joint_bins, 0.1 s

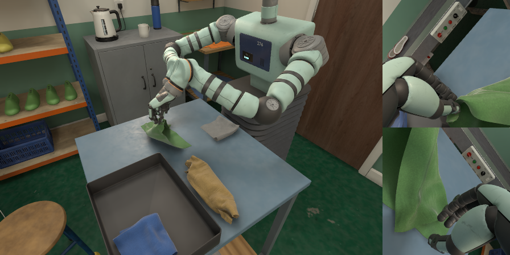R joints 68 42 -58 105 65 -96 95, 552 -73 58, 2 0 -100, 99 14 2, 20, tips 13 23 104, 18 56 105, 4 56 105. L joints 71 31 -40 89 64 -103 81, 633 73 134, 7 -1 -100, -99 7 -7, 0, tips 10 -32 105, 14 -45 106, 3 -42 105. Torso joints 201. Base. Camera 858 672 576, -41 -68 -60, -85 52 -1

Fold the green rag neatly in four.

128 125 127 126 125 129 127 58 128 127 128 128 128 128 128 128 128 128 128 128 128 128 128 128 0 128 128 128 128 128 128 128 128 128 128 128 128 128
